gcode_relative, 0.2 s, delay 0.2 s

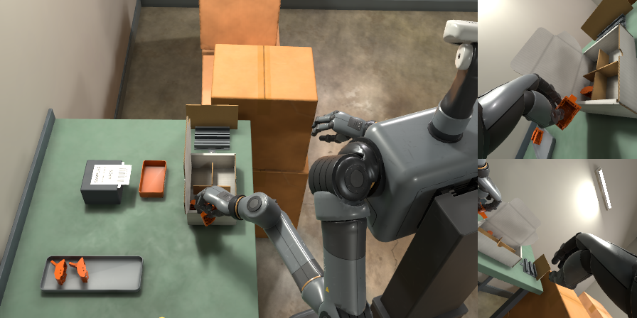R 420 35 205, 53 43 -73, 42 62 66, 14, tips 17 31 124, 25 62 124, 6 62 124, -13 40 67. L 324 422 120, 17 44 -88, -88 -34 -34, 4, tips 18 -39 122, 25 -60 124, 6 -58 124, -14 -43 56. Base. Camera -468 655 1332, 60 -24 -77, -35 -94 3

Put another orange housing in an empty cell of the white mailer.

T1 G91 G1 X0.0 Y0.0 Z0.0 A0.0 B0.0 C0.0 S14.4
T2 G91 G1 X33.2 Y-10.8 Z-0.1 A1.0 B0.4 C-8.2 S0.0
